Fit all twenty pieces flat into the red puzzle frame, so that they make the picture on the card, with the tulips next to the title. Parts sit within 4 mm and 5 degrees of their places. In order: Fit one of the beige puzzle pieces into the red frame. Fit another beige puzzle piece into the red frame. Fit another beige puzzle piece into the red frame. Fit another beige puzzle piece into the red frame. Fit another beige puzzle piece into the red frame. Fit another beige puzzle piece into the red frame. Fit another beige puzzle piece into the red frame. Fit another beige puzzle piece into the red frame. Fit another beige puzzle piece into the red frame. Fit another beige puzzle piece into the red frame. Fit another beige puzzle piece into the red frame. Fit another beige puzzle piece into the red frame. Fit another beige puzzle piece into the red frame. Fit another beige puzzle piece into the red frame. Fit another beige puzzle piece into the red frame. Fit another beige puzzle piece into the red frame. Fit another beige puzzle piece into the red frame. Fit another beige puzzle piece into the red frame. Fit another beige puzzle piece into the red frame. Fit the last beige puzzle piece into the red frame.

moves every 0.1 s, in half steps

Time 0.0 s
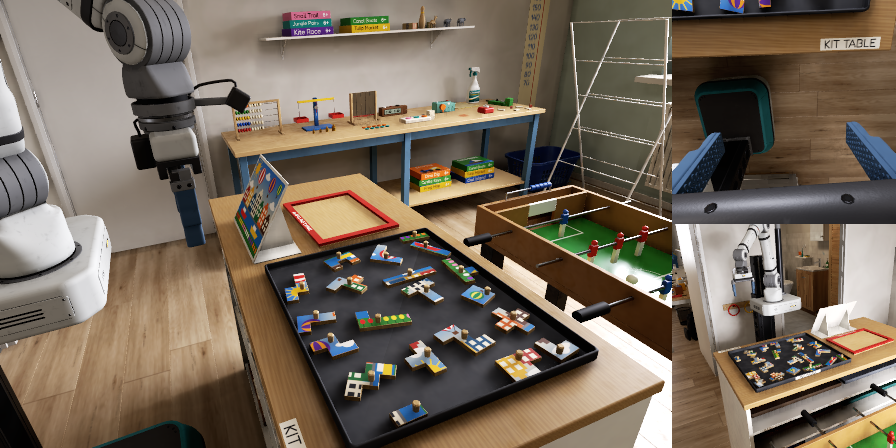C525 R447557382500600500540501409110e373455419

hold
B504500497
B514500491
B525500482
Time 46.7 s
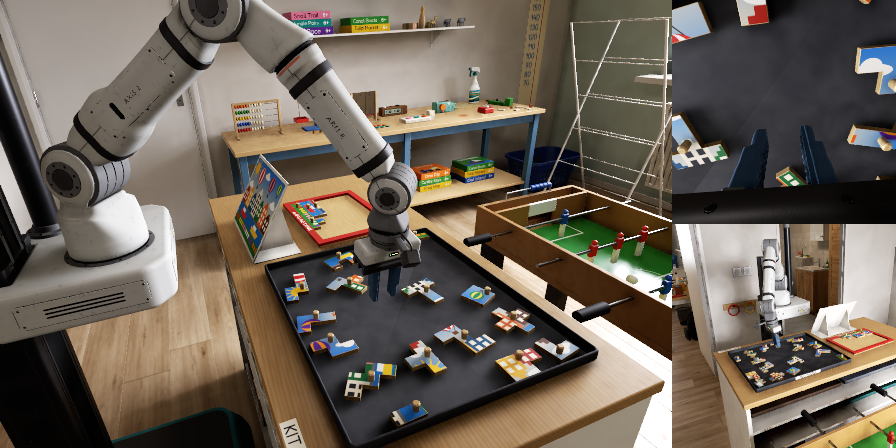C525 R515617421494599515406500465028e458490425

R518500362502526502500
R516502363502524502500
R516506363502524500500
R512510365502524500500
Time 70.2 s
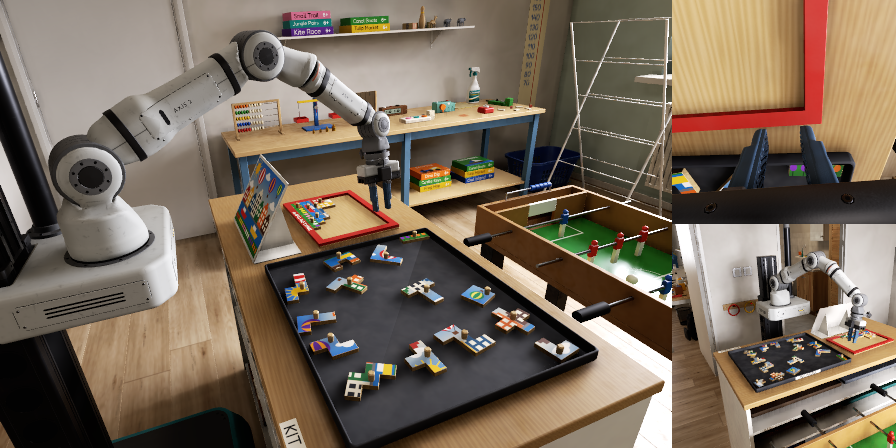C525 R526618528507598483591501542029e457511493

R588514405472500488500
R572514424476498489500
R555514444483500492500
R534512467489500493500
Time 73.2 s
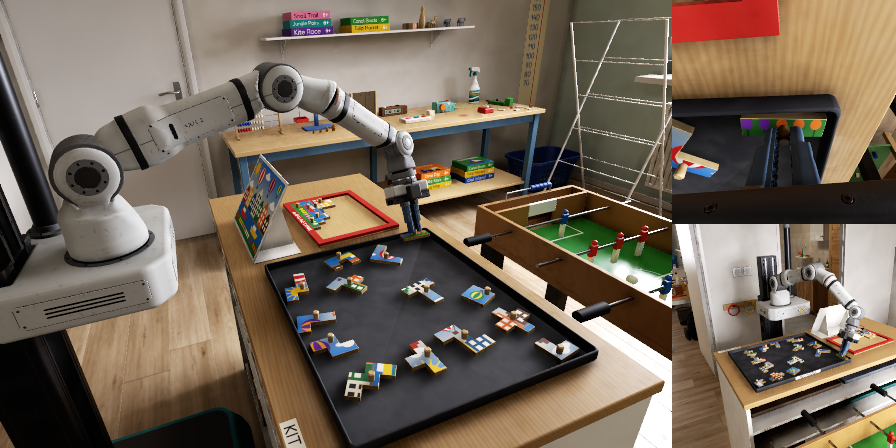C525 R546626507516592463591501542010e466526490

R496460501500502500500
R488454502500508500500
R474456505500518500500
R449464509500534500500
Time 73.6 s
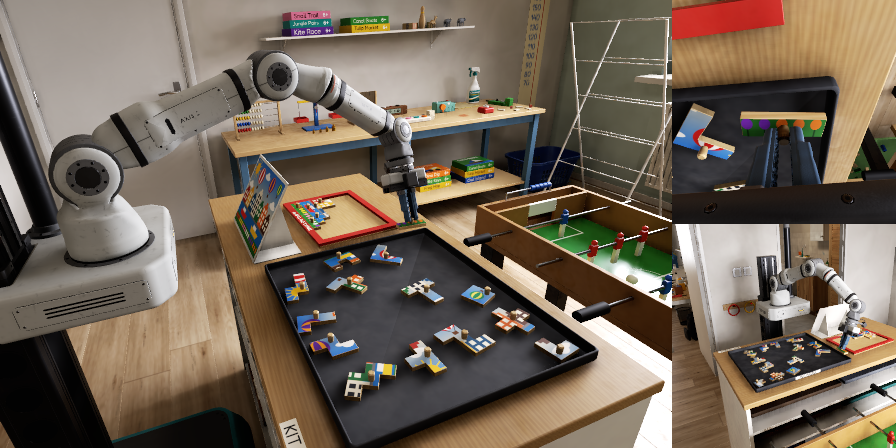C525 R542617508514592462594500534010e464520489

R425474514500548500500
R406486519498562500500
R394496520500570502500
R388500521500574502500
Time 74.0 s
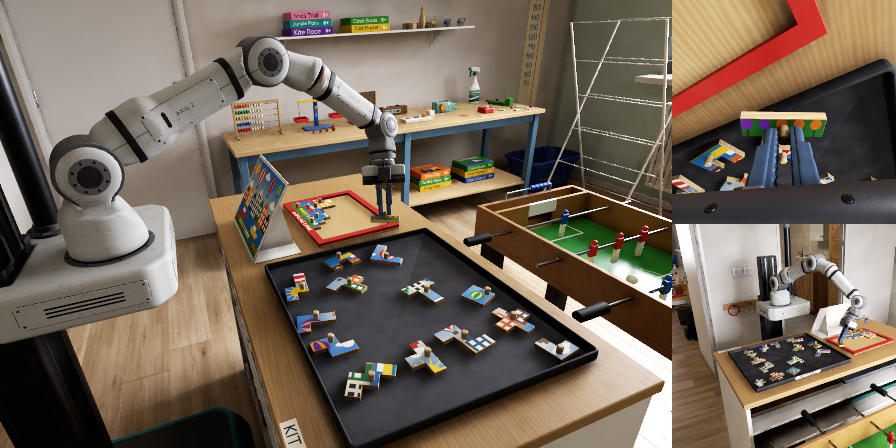C525 R523615512497591460600500492010e459513492

R386500521500576502500
R384502524500576502500
R384508522500576502500
R388512521500574502500
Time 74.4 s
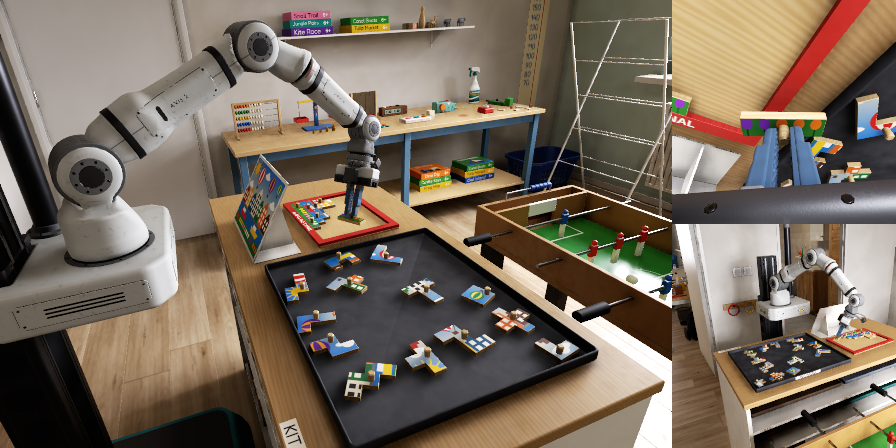C525 R500616516477591466582500443010e454505493

R396514520500570502500
R414516518500560502500
R433516513500546502500
R459512508500528500500
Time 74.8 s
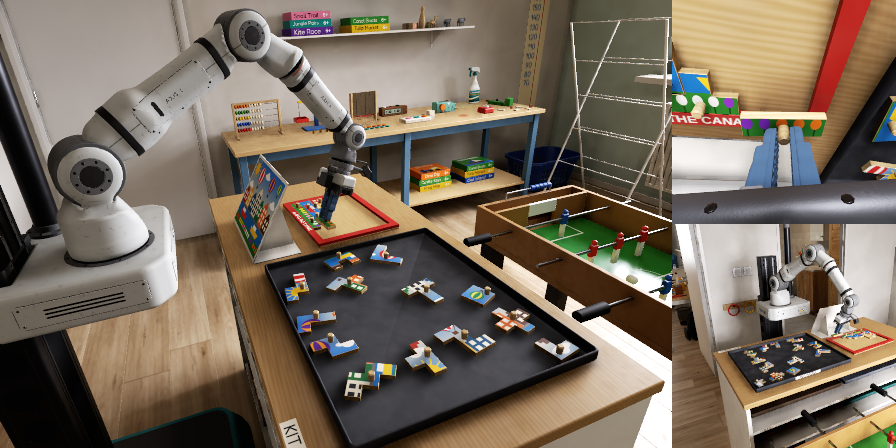C525 R484619519465591477555500417010e450500493

R480510505500514500500
R492506501
hold
hold
hold
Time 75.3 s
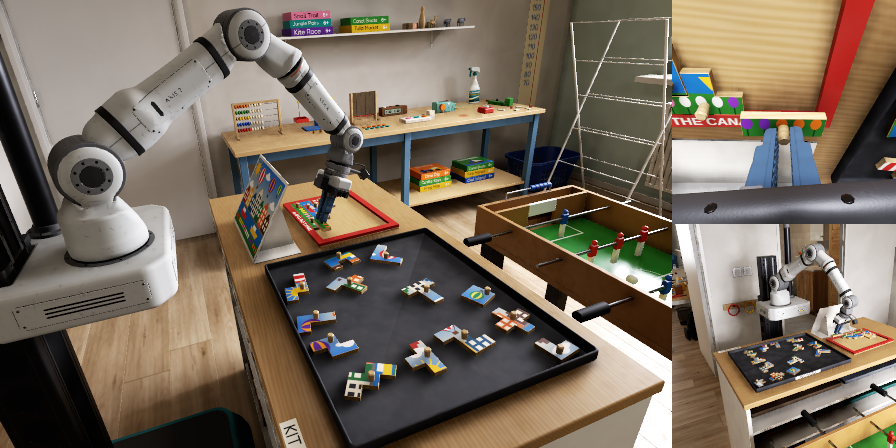C525 R482620519464591478552500415010e450500493

R500502500
R500506502502500500500
R498510502
R498512500
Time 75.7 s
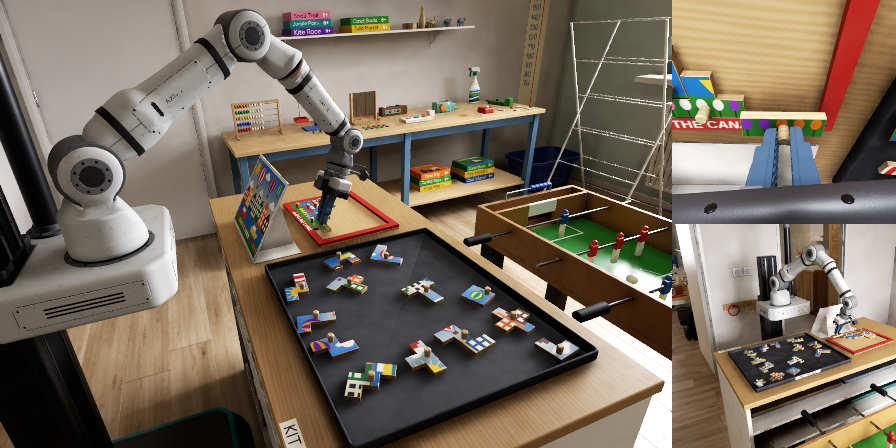C525 R482621519465591479552500415010e450500493

R500512498
R500512500
R500510500
R500510500
